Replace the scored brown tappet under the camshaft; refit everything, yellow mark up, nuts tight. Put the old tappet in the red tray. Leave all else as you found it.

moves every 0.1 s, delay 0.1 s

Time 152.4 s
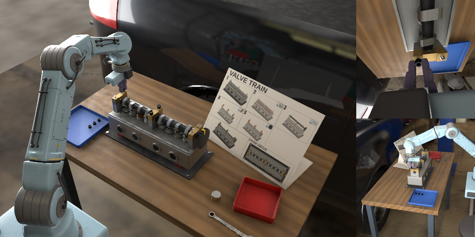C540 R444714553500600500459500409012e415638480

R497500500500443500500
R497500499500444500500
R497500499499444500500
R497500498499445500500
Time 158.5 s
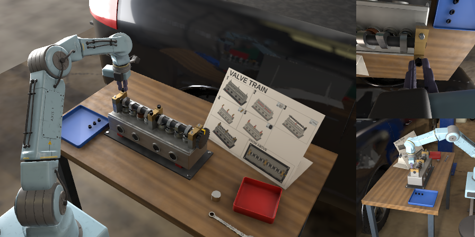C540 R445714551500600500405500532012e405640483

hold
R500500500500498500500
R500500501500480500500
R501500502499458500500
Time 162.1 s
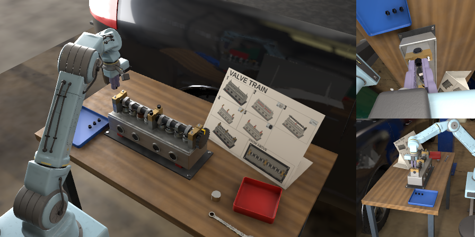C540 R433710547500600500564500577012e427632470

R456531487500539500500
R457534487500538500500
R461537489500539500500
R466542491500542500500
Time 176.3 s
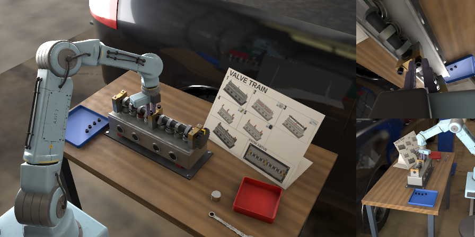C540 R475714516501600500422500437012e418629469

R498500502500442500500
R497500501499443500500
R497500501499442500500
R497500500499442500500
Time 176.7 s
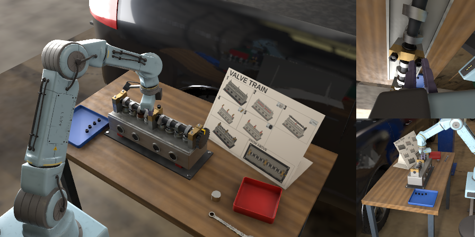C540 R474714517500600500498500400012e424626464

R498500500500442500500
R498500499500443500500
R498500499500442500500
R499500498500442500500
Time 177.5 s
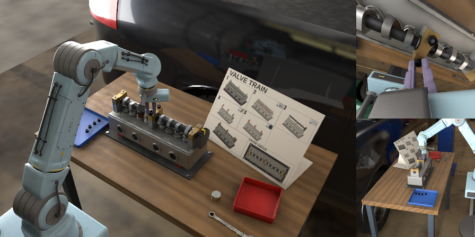C540 R472714515500600500597500524012e436623453

R501500498499446500500
R502500499500445500500
R502500499500445500500
R502500499500445500500
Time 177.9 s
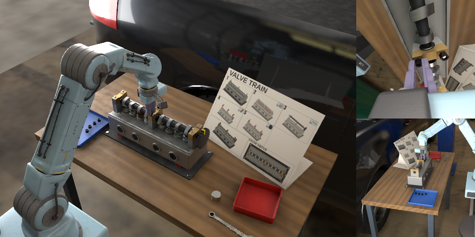C540 R473714514501600500548500588012e442623450

R502500500500460500500
R501500500500482500500e502501500
hold
hold
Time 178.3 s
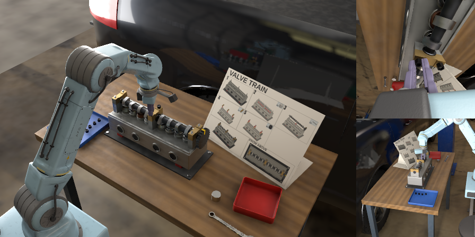C540 R474714514501600500513500599012e443624448

R500500501500500501510
R500500501500500500509
hold
hold
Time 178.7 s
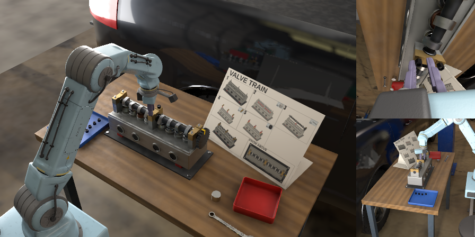C540 R474714514501600500513500599021e444624448

R500500501
R499500500500504500500
R498501498500510500500
R497501498501523500500
R497500500501540500500
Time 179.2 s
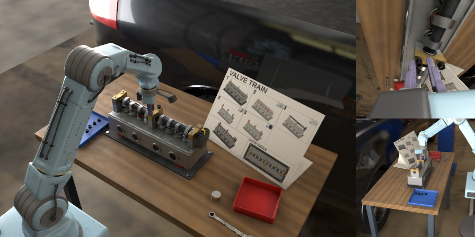C540 R473714513501600499519500598021e443623449

R497499502500551500500
R496500503500555500500
R497500503501555500500
R498500504501555500500
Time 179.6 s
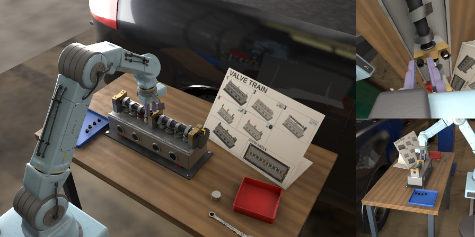C540 R472714514500600500584500554021e437623452

R499500505500555500500
R499500506500555500500
R500500505500556500500
R502500504500555500500
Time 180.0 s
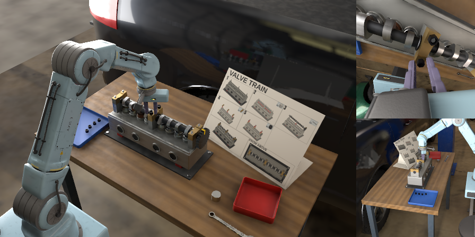C540 R471714516500600500599500484021e433623455

R503500504500555500500
R503500504501555500500
R504500503501555500500
R505500502500555500500e487505514
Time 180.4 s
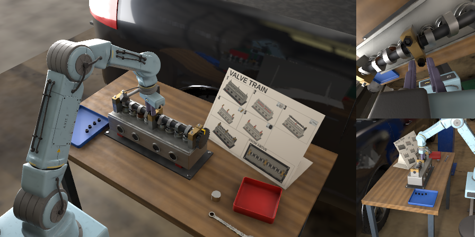C540 R472714518501600500545500411021e427625461

R505500501500555501500e487506514
R505500500500555500500
R505501498500555500500
R504500497501555500500
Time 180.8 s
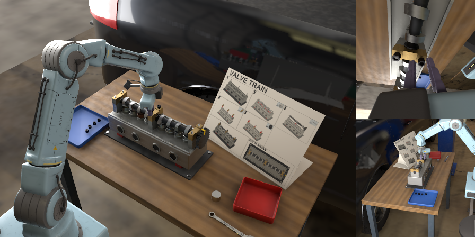C540 R475714518500600500464500407021e422627467

R503500496501556500500
R503500496500556500500
R502500496500555500500
R501500495500554500500
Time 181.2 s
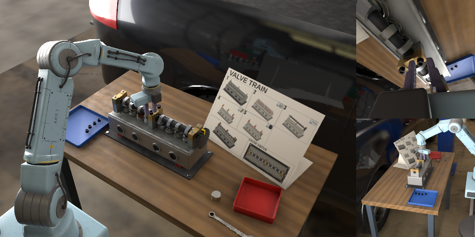C540 R476714516500600500406500465021e416630472

R500500495501555500500
R499501495501555500500
R498500497500546500500
R497500500500529500500
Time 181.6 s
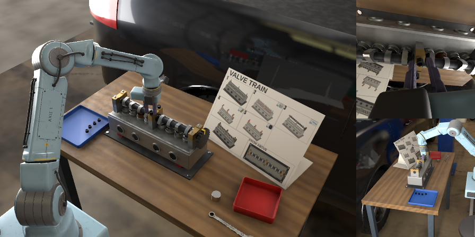C540 R476714515500600500407500537021e410633476

R497500501500514500500
R498500500500505500500
hold
hold
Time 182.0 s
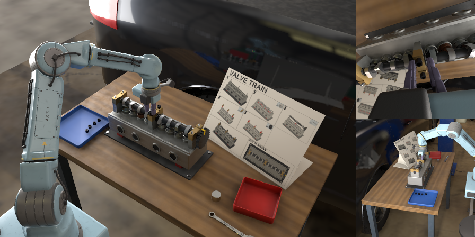C540 R475714514500600500421500562021e407635478

R499500500500499500479
hold
hold
R499500501
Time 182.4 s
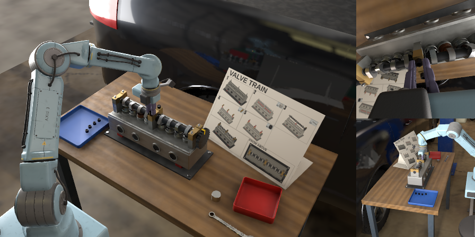C540 R475714514501600500421501562013e407635478

hold
hold
R499500501500495500500
R500500502500475500500
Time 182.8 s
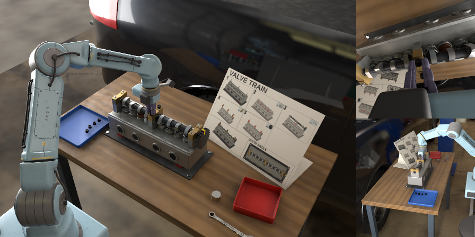C540 R475714514501600500421501561012e407635478

R500500503500453500500
R500500503500443500500
R500501504499442501500
R499501503499442500500
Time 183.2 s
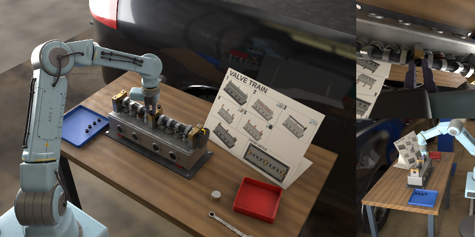C540 R475714515501600500400501508012e412631473

R499500503500442500500
R498500503500442500500
R498501503499442500500
R497501502499442500500
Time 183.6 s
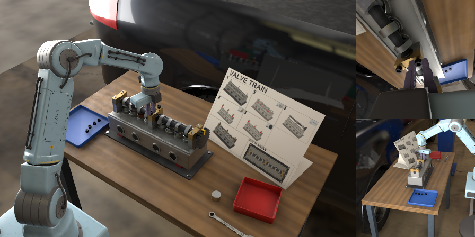C540 R475714516500600500438500422012e421627466

R497500502500442500500
R497500501500442500500
R497500501500443500500
R497500500500442500500
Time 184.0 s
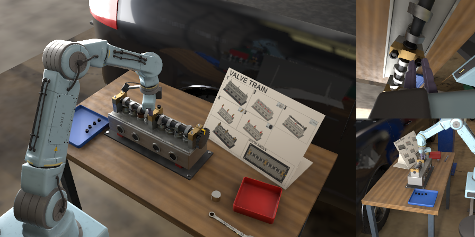C540 R473714517500600500509500400012e426625462

R498501499500442500500
R498501499500443500500
R498501499500443500500
R499501498500443500500
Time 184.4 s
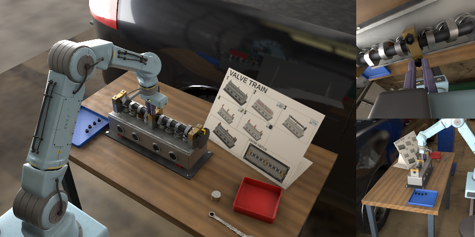C540 R472714516500600500588500452012e432623456

R500501498500444500500
R500501498500445500500
R500501499500445500500
R501501499500445500500
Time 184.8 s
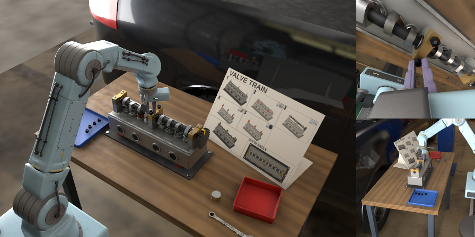C540 R472714515500600500594500534012e438623452

R501501499500445500500e509501494
R502501499500446500500
R502501500500445500500
R501501500500459500500
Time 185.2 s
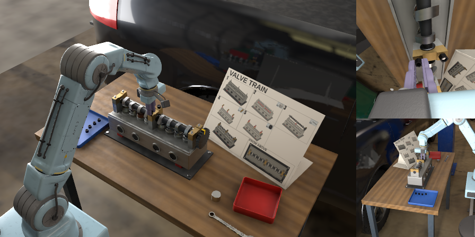C540 R473714514500600500548500588012e441623450

R500501501500481500500
hold
hold
R499501501500501500510
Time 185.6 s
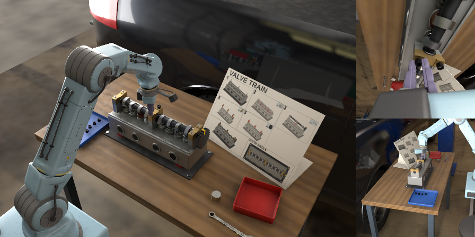C540 R474714514500600500512500599012e443624448

R499501501500501500509
hold
hold
R499500501500502500500
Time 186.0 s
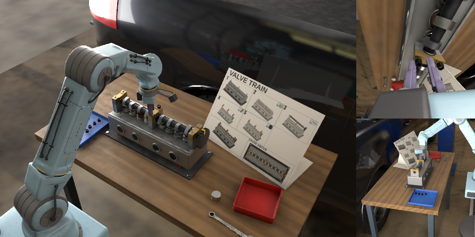C540 R474714514501600500513500599021e443624448

R499500499500507500500
R498500498500516500500
R497500498500532500500
R496500500501546500500
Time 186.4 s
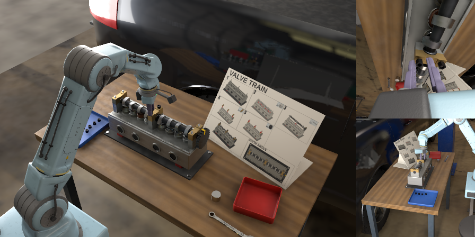C540 R473714513500600500530500595021e441623449

R496500503501553500500
R497500504500555500500
R497501505500556500500
R498500504500555500500
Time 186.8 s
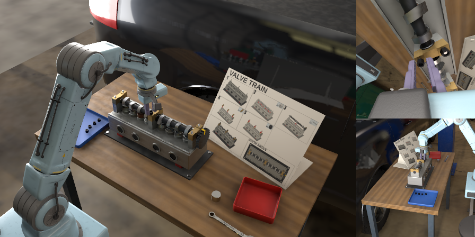C540 R471714514500600500584500554021e437623451

R499500505500556500500
R501500505501556500500
R501501505501555500500
R502500504500555500500
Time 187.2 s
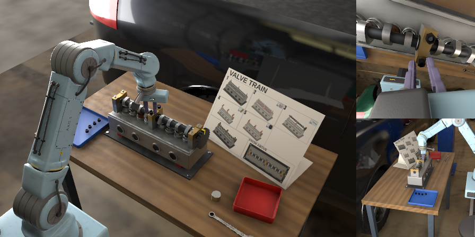C540 R471714516500600500596500473021e432623456

R503500504500555500500
R504500504500555500500
R505500502500555500500
R505501501500555500500
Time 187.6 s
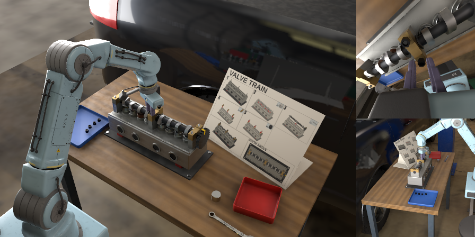C540 R473714518500600500536500407021e427625462

R505500500501555500500
R505500499501555500500e486505513
R504500498500556500500
R503500498500555500500
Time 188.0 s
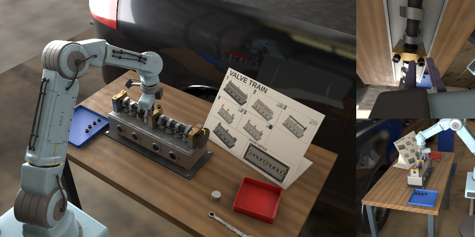C540 R475714518501600500454500411021e421628467

R504501496501555500500
R503500495501555500500
R501500495500555500500
R500500496500556500500
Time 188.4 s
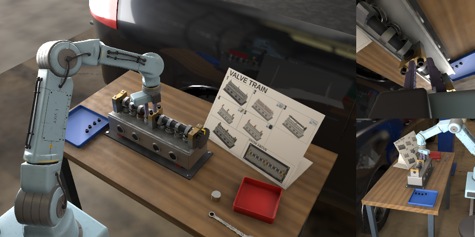C540 R476714516500600500403500474021e415630472

R500501495501555500500
R499500495501552500500
R497500498500537500500
R496500501500521500500
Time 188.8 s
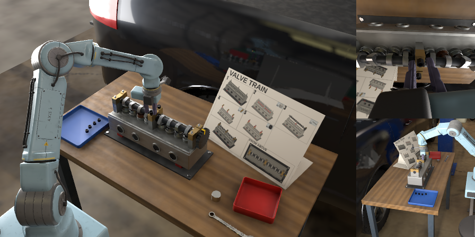C540 R476714514500600500414500551021e408634477

R498500501500509500500
hold
hold
R499500501500499500479
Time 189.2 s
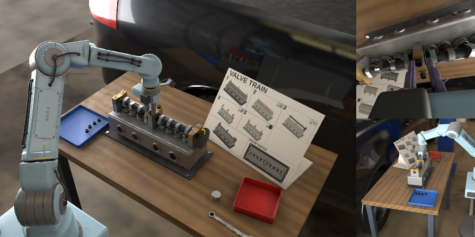C540 R475714514500600500421501562021e407635478

hold
hold
hold
hold
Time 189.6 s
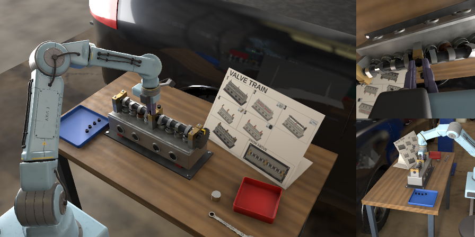C540 R475714514501600500421501562012e407635478

hold
R499500501500495500500
R499500501500475500500
R500500502500453500500
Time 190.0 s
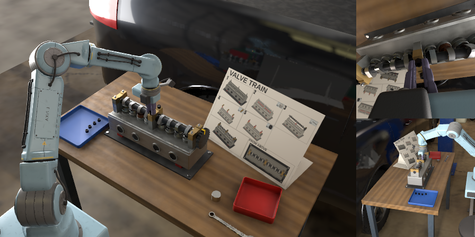C540 R475714515501600500420501560012e407635478

R500501503500443501500
R499501503499441501500
R499500503499441500500
R498500503499442500500
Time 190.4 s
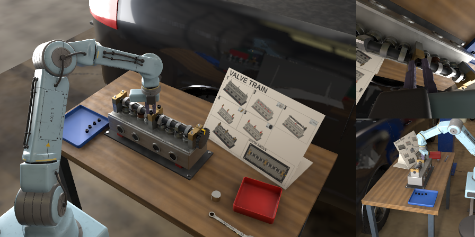C540 R475714516500600500401500487012e414630472

R498501503499441500500
R498500502500442500500
R497500502500443500500
R497501502499443500500
